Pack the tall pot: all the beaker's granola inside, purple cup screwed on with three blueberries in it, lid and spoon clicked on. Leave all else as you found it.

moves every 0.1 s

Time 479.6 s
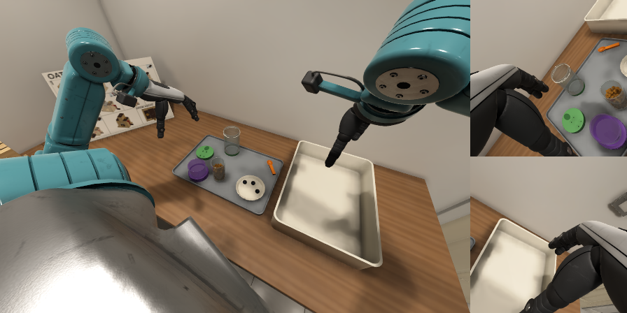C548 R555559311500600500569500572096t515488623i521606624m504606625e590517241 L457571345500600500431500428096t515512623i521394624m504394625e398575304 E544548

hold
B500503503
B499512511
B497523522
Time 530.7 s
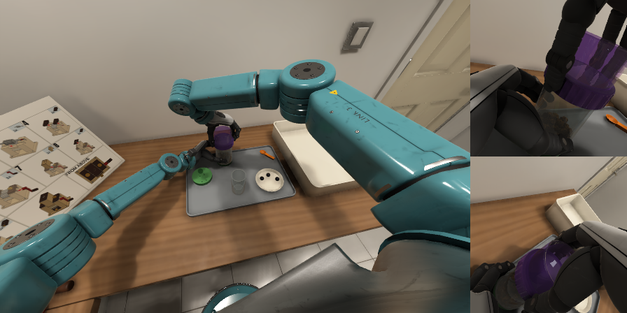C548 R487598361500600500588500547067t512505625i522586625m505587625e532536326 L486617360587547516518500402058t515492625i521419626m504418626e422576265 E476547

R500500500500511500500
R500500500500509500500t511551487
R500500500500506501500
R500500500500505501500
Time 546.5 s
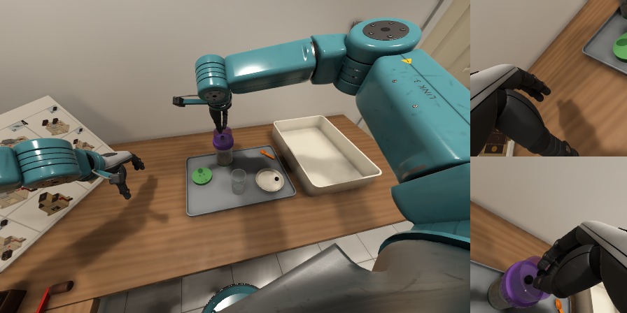C548 R486582358500600500509500600008t515534625i522558626m504557625e556522327 L422601317500600498509498400089t515505625i521401625m504402626e382523241 E476547

hold
hold
R500505500e498500500
R500508500t501504499i499497499e498500500
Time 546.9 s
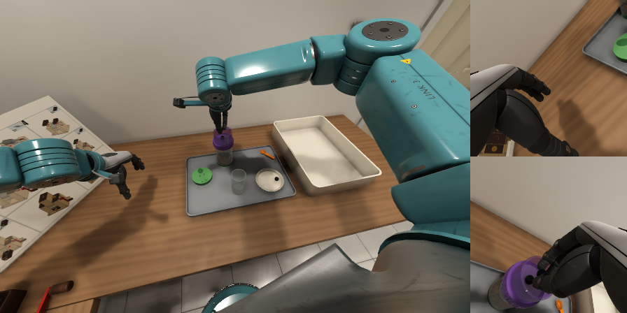C548 R486584359500600500509500600008t516534625i522558626m504556625e556523327 L422601317500600498509498400089t515505625i521401625m504402626e382523241 E476547

R500506500t500501500i500499500
Rt500499500i500501500m500501500
Rt500499500i500501500m500502500
Rt500498500i500502500m500503500
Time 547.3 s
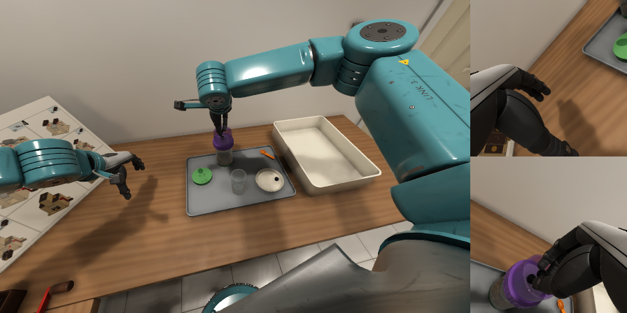C548 R486585359500600500509500600011t515533625i521560626m504558625e556523327 L422601317500600498509498400089t515505625i521401625m504402626e382523241 E476547

Rt500497500i500503500m500503500
Rt500495500i500505500m500506500
Rm500506500
Rt500498499m500504500
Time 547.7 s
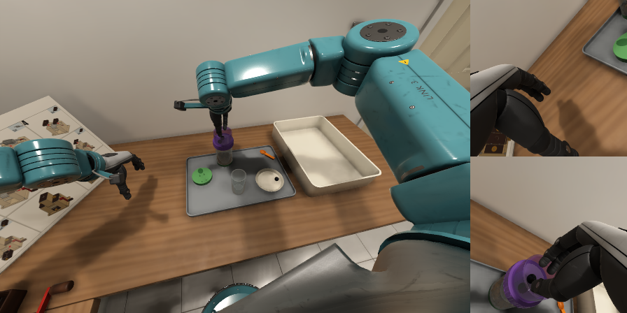C548 R486585359500600500509500600021t515528625i521565626m504564625e556523327 L422601317500600498509498400089t515505625i521401625m504402626e382523241 E476547

Rt500500499
R501498500i500500499
R505490498500499500500
R512482494500498500500
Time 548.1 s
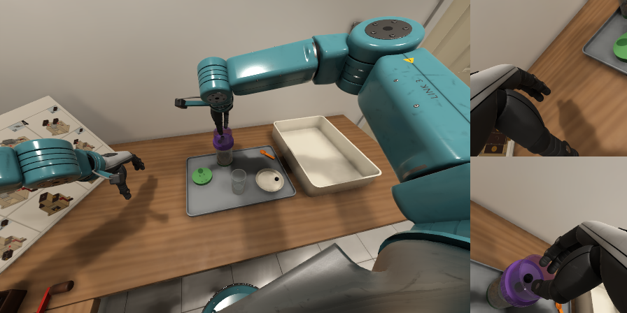C548 R488582358500600500508500600021t515529624i521565625m504565625e557522327 L422601317500600498509498400089t515505625i521401625m504402626e383523241 E476547

R528485486500496500500
R544495479500493500500
R553505476500492500500e559504487
R553513475499492500500e560507482
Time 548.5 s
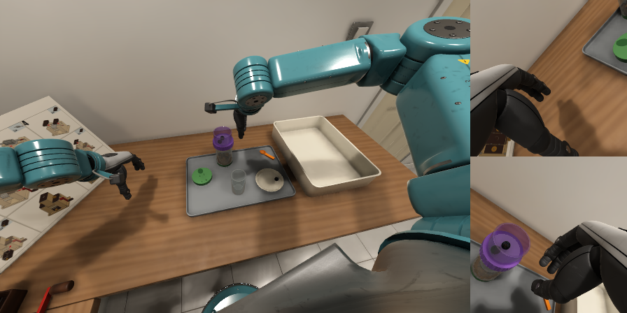C548 R506581350500600501498499600021t515529624i521565625m504565625e576522324 L422601317500600498508498400089t515505625i521401625m504402626e382523241 E476547

R548523476499491500500
R543533479499491499500
R539539482500491500500
R537544482500492500500
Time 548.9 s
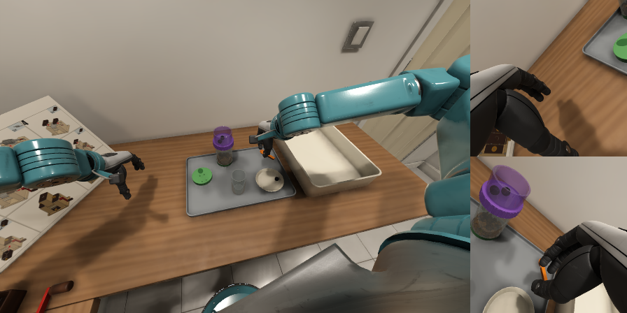C548 R524595341500600501485499599021t515528624i521565625m504565625e598530315 L422601317500600498509498400089t515505625i521401625m504402626e382523241 E476547

R534544483499492500500
R531542485499493499500
R525533488500494500500
R518523491500496500500
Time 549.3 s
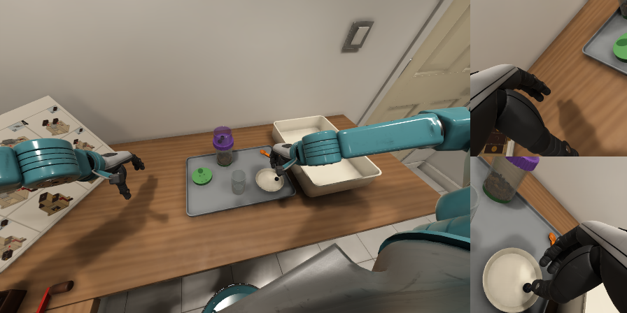C548 R536610335500600500476500597021t515528624i521565625m504565625e611540304 L422601317500600498509498400089t515505625i521401625m504402626e382523241 E476547

R510512495500498500500
hold
hold
hold
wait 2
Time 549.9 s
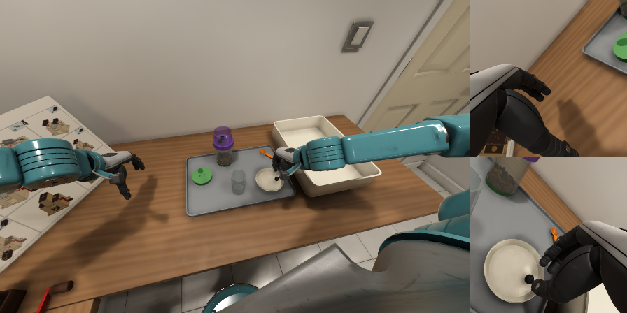C548 R537612334500600500475500597021t515528624i521565625m504565625e613541301 L422601317500600498509498400089t515505625i521401625m504402626e382523241 E476547

R499500501
hold
hold
hold
